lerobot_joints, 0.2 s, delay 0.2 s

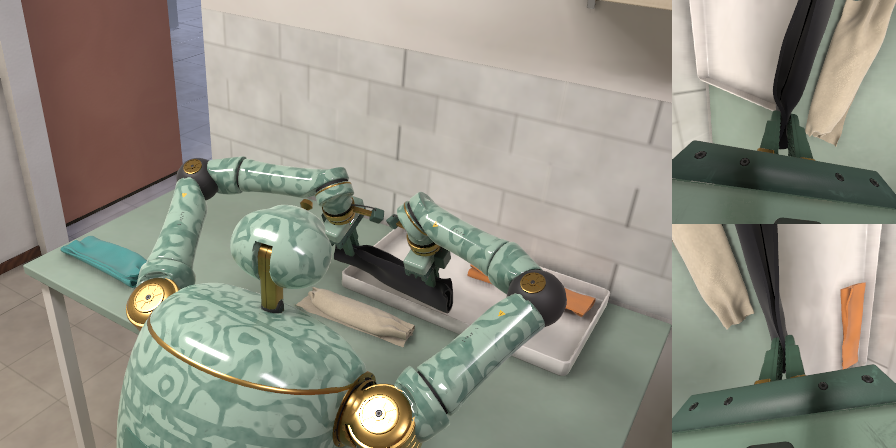R joints 141 28 -99 103 -118 100 134, 600 -95 147, 41 0 -91, 91 0 41, 6. L joints 140 31 -97 105 -120 102 -48, 600 109 149, 42 1 -91, -91 0 -42, 12. Torso joints 111. Base. Camera -522 -584 972, 72 48 -50, 56 -83 2
{"right_j1.pos": 141.4, "right_j2.pos": 27.8, "right_j3.pos": -98.5, "right_j4.pos": 103.0, "right_j5.pos": -117.7, "right_j6.pos": 100.4, "right_j7.pos": 133.8, "right_grip.pos": 6, "left_j1.pos": 140.4, "left_j2.pos": 30.6, "left_j3.pos": -96.9, "left_j4.pos": 104.8, "left_j5.pos": -120.2, "left_j6.pos": 102.3, "left_j7.pos": -48.0, "left_grip.pos": 11, "t1.pos": 111.2, "forward.pos": 0.0, "left.pos": 0.0, "turn_left.pos": 0.0}

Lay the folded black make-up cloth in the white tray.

{"right_j1.pos": 141.4, "right_j2.pos": 27.8, "right_j3.pos": -98.5, "right_j4.pos": 103.2, "right_j5.pos": -117.8, "right_j6.pos": 100.3, "right_j7.pos": 134.0, "right_grip.pos": 4, "left_j1.pos": 140.4, "left_j2.pos": 30.6, "left_j3.pos": -96.9, "left_j4.pos": 104.9, "left_j5.pos": -120.3, "left_j6.pos": 102.2, "left_j7.pos": -47.9, "left_grip.pos": 7, "t1.pos": 111.2, "forward.pos": 3.1, "left.pos": -8.4, "turn_left.pos": 0.0}
